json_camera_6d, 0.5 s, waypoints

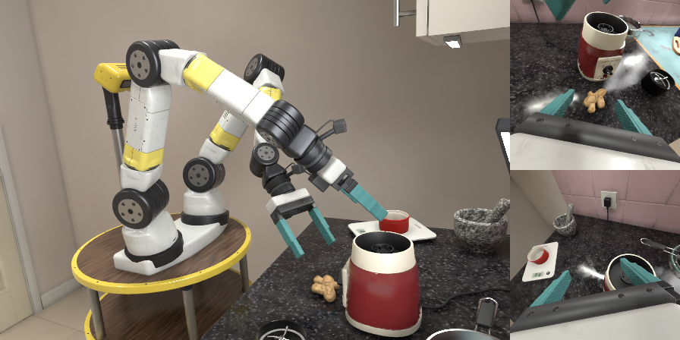R 242 74 848, 73 63 26, 15 22 -96, 110. L 143 181 945, 46 79 -41, -82 20 -54, 91. Camera 506, -8 -97 -23
{"right": {"position": [0.242, 0.074, 0.848], "rotation": [0.662, -0.747, -0.062, 0.152, 0.215, -0.965], "gripper": 0.110}, "left": {"position": [0.143, 0.181, 0.945], "rotation": [0.345, -0.578, -0.739, -0.821, 0.196, -0.537], "gripper": 0.091}}

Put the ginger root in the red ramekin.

{"right": {"position": [0.242, 0.074, 0.848], "rotation": [0.662, -0.747, -0.062, 0.153, 0.216, -0.964], "gripper": 0.110}, "left": {"position": [0.142, 0.195, 0.941], "rotation": [0.344, -0.567, -0.748, -0.826, 0.195, -0.528], "gripper": 0.091}}
